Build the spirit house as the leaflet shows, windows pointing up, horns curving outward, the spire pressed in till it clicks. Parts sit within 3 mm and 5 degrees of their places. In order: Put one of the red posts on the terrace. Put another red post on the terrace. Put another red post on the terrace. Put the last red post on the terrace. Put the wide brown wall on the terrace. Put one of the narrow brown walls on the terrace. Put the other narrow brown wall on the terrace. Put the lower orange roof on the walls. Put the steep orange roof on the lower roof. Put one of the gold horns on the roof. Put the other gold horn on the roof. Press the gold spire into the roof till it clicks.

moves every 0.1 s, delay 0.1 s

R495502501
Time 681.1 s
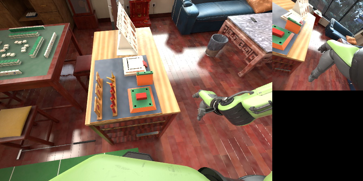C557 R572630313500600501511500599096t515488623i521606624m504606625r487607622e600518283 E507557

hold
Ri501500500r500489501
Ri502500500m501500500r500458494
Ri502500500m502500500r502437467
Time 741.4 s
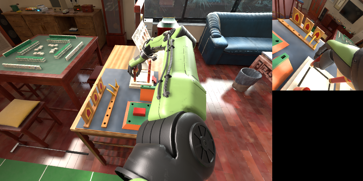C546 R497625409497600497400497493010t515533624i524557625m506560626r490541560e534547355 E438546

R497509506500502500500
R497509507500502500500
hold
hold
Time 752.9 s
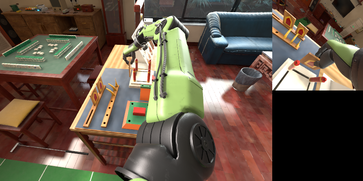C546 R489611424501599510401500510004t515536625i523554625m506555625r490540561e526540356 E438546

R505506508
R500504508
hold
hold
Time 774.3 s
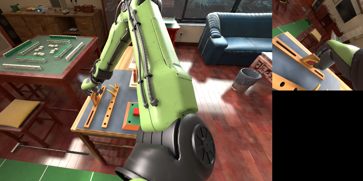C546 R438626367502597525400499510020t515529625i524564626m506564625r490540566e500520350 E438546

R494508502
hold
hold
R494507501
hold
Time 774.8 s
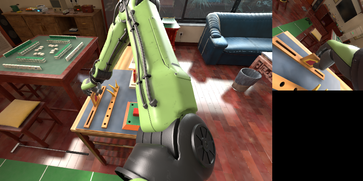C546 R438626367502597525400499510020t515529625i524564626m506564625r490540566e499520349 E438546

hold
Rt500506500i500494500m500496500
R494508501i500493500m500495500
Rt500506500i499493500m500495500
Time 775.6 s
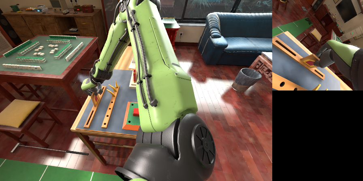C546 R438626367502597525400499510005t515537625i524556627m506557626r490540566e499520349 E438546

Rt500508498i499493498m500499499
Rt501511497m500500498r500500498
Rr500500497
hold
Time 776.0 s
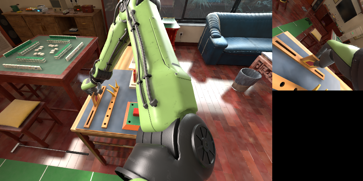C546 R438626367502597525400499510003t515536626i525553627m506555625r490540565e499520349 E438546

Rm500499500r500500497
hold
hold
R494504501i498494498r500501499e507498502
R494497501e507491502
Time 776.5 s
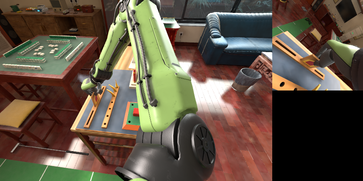C546 R438626367502597525401499510003t515536625i525554627m506555625r490540561e499520349 E438546

R494489501e509484502
R495482501e512480502
R495479501e513479502
R495481501e510479502
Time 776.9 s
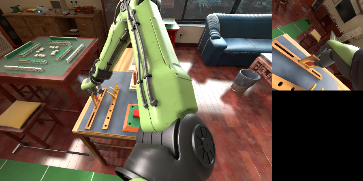C546 R438625367501597525400498509003t514537625i525553627m506556626r490541561e501519350 E438546

R494484502e508479502
R494484502e507480502
R494484501e508479502
R494484501e507479502
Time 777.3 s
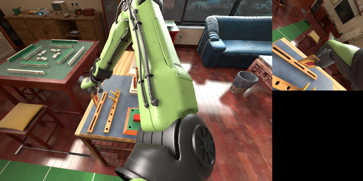C546 R437624367500597525400498509003t514537625i525553627m506556626r490541561e501520350 E438546

R494486501e505480501
R494492501e501481501
R494500501e502490502
hold
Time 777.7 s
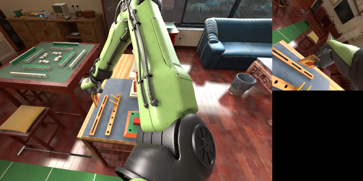C546 R438626367502597525400499510003t514537625i525553627m506556626r490541561e499520350 E438546

hold
hold
Rt503509498m500497499
hold
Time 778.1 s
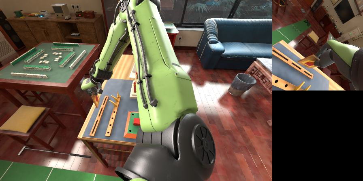C546 R438626367502597525400499510003t514537625i525553627m506556626r490541561e499520349 E438546

B498500503
B494500510
B488500520
R494507500 B481499530
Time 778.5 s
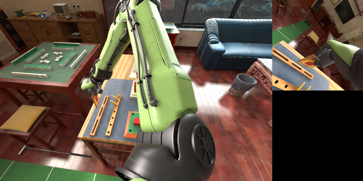C546 R438626367502597525400499510003t515537626i525554627m506556626r490541561e499520349 E439546

B475499540
R494506498 B471499547
R494503495501500500500 B466498554
B462498561
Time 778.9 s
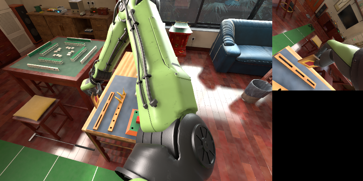C547 R437628362501597524401499510003t515537626i525554627m506556626r490541561e497518339 E438546

B458497566
R499493487 B454497571
B451497575
R504500508 B450496578
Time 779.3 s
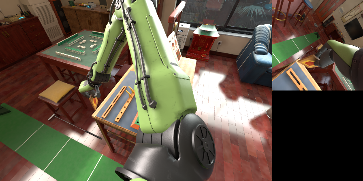C546 R438626363502596526400500509003t515537626i525554627m506556626r490541561e501519346 E438546

R509504515 B449496581
B449496580
B449496579
B450496580
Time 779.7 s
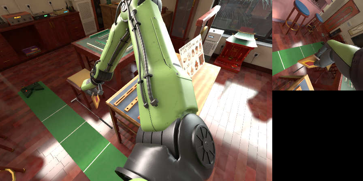C547 R439627365501597525401499510003t515537626i525554627m506556626r490541561e501520344 E438546

B451496577
B454496572
B456497567
B460497560
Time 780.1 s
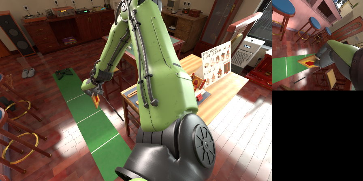C546 R440626366502597526400499510003t515537626i525554627m506556626r490541561e505520349 E439546

B464497555
R498500499 B469498548
B474498539
B480498531
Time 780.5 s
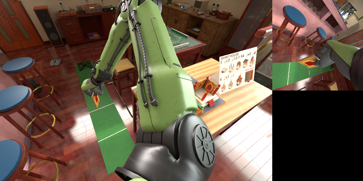C546 R439627365502597525400499510003t515537626i525554627m506556626r490541561e504520348 E438546

R502500502 B485499523
B491499514
R500500501
R499500500
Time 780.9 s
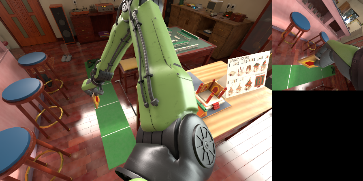C546 R440627365501597525400499510003t515537626i525554627m506556626r490541561e504520348 E438546

hold
hold
hold
hold
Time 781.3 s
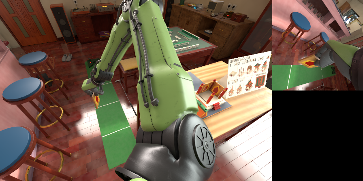C546 R440627365501597525400499510003t515537626i525554627m506556626r490541561e505520348 E438546

hold
hold
hold
R500500500
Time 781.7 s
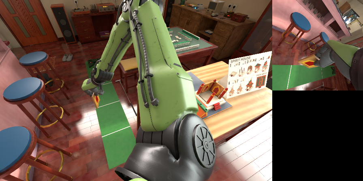C546 R440627365501597525400499510003t515537626i525554627m506556626r490541561e505520348 E438546

E498500
E485500
Rm500496498 E470500
E463500
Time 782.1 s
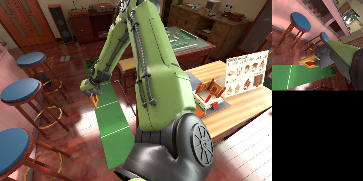C546 R436627364501597525400499507003t515537626i525554627m506556626r490541561e501520348 E437546

E472500
hold
hold
hold
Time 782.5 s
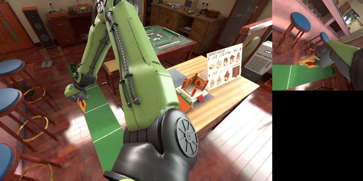C546 R421627355498597525400499495003t515537626i525554627m507556625r490541561e488520347 E430546

hold
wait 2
B499500501
B494500508
B486500519
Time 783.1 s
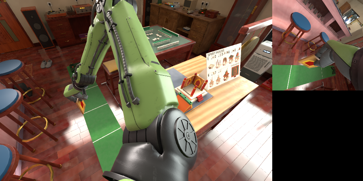C546 R421627355498597525400499495003t515537626i525554627m507556625r490541561e488520347 E430546

B476499530
R501498497 B468499538
B460499545
B454499555
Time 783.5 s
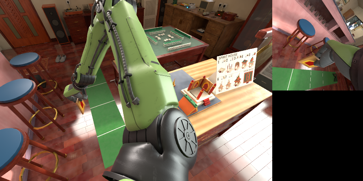C546 R421627355498597525400499495003t515537626i525554627m507556625r490541561e488520347 E430546

R501499499 B449498564
B447498569
B446497572
B447497572
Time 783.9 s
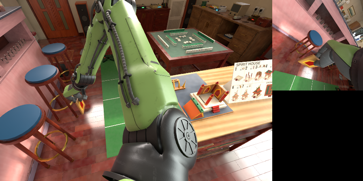C546 R420627354498597525400499495003t515537626i525554627m507556625r490541561e487520349 E430546

B449498569
R500500501 B453498563
B459498558
B466499548
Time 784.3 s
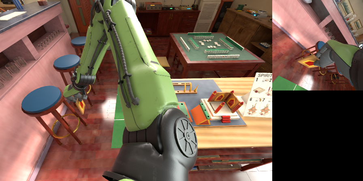C546 R420627355498597525400499495003t515537626i525554627m507556625r490541561e487520348 E430546

B474499536
R500501502 B483500524
B493500511
R500501502 B498500499
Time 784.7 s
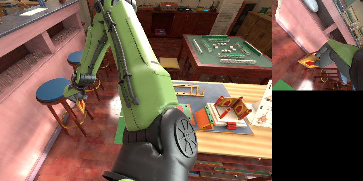C546 R420627355498597525400499495003t515537626i525554627m507556625r490541561e486520348 E430546

B499500489
B497500478
B495500466
R503499500 B493500455
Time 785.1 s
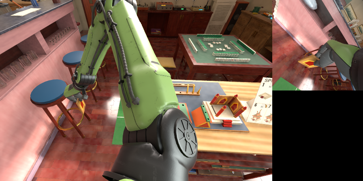C546 R421627355498597525400499495003t515537626i525554627m507556625r490541561e486520347 E430546

B492501446
B491501438
B490501431
B489501426
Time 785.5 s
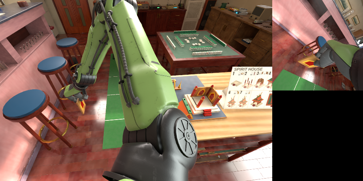C546 R421627355498597525400499495003t515537626i525554627m507556625r490541561e484520347 E430546

B489501422
R502499500 B488501420
B488501419
B488501421
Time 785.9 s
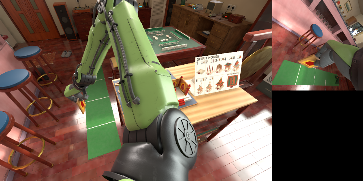C546 R421627355498597525400499495003t515537626i525554627m507556625r490541561e484520347 E430546

B489501423
B489501428
B490501434
R499500499 B491501441
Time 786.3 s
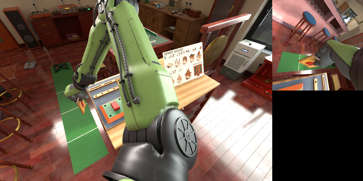C546 R421627355497597525400499495003t515537626i525554627m507556625r490541561e485520347 E430546

B493501449
R498500499 B494501459
B496501469
B497500480
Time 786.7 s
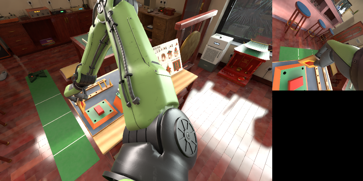C546 R421627355498597525400499495003t515537626i525554627m507556625r490541561e487520347 E430546

R499500499
R498499499
R498499499
hold
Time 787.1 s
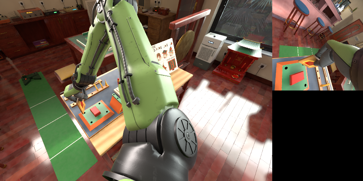C546 R421627355498597525400499495003t515537626i525554627m507556625r490541561e488520347 E430546

hold
hold
R502500506499498499500
R503501513498496498500
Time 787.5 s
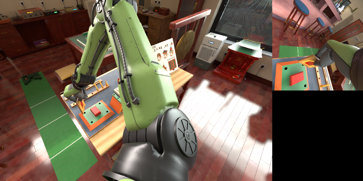C546 R421627355498597525400499495003t515537626i525554627m507556625r490541561e487520347 E430546

R506502522497494498500
R511502530496492497500
R517501537495489497500
R523499541495487498500
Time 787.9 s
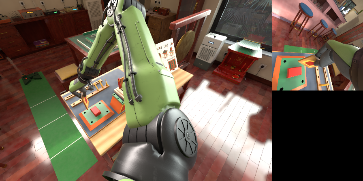C546 R425628368499598519402503481003t515537626i525554627m507556625r490541561e496526352 E430546

R530498543496486499500
R536497543497486500500
R542496541498486502500
R547495538498485503500
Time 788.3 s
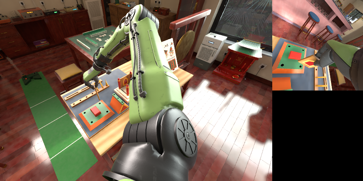C546 R440627386495599513408500461003t515537626i525554627m507556625r490541561e508535355 E430546

R551495535500486504500
R553495531501487504500
R550495525502488504500
R544496520503490504500
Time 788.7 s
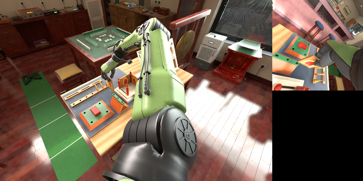C546 R459624399486598512416495445003t515537626i525554627m507556625r490541561e516542357 E430546

R532497514503493503500
R521498509503495502500
R510499504
hold
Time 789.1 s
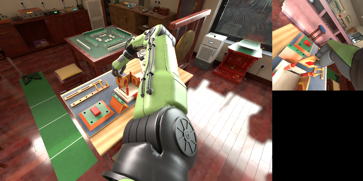C546 R472623405480597514423493437003t515537626i525554627m507556625r490541561e521547357 E430546

hold
hold
hold
hold
R500505499e500505500
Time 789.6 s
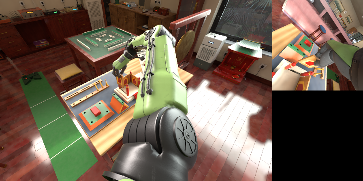C546 R472623405480597514423494437003t515537626i525554627m507556625r490541561e521547357 E430546

R500513499e500513500
R500520500e500519500
R500525501e501522500
R499526501e501523500
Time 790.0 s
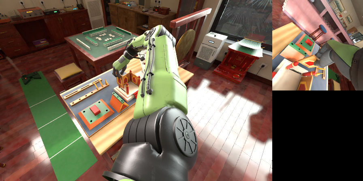C546 R472624405480597514423494437003t515537626i525554627m507556625r490541561e521548357 E430546

R499525500e501523500
R499520500e500522500
R500514500e499519500
Re499509500
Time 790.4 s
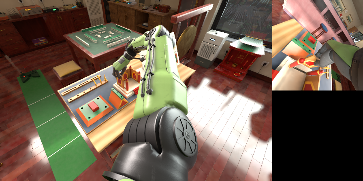C546 R472625405480597515422494437003t515537626i525554627m507556625r490541561e521547357 E430546

hold
hold
R500500499
hold
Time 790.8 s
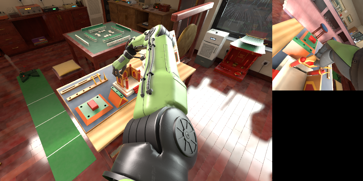C546 R472624405480597514423494437003t515537626i525554627m507556625r490541561e521547357 E430546

R501501501
R505502504501500500500
R509503506502501500500
R509503506502501499500
